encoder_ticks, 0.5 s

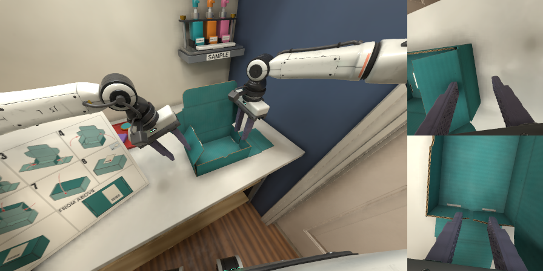R joints 111 36 -120 85 108 -73 118, 533 -228 78, 4 1 -100, 97 24 4, 42. L joints 95 34 -93 105 -84 67 -96, 457 27 95, 9 -36 -93, -22 90 -37, 56. Torso joints 294. Base. Head -9 45. Camera 149 -11 467, 70 -11 -70, -15 -99 0
3317,2463,682,3019,3278,1212,3390,42,3128,2430,987,3239,1093,2807,960,56,294,0,0,2048,1949,2556

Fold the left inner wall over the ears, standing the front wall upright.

3301,2463,674,3018,3277,1219,3386,44,3116,2300,974,3133,1075,2818,987,56,294,0,0,2048,1949,2556
